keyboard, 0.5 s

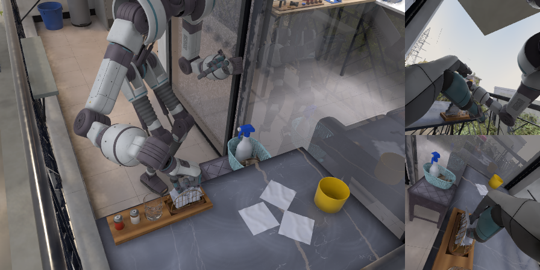R -13 945 796, 0 100 0, 96 0 27, 13, tips 21 34 153, 23 82 154, 9 54 90. L 52 765 1334, -80 16 -57, -28 75 60, 119, tips 21 14 152, 30 -130 154, 6 -130 154. Base. Camera 1767, 3 65 76, 100 -5 0

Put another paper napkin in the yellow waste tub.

R> r47 middle 0 0 2
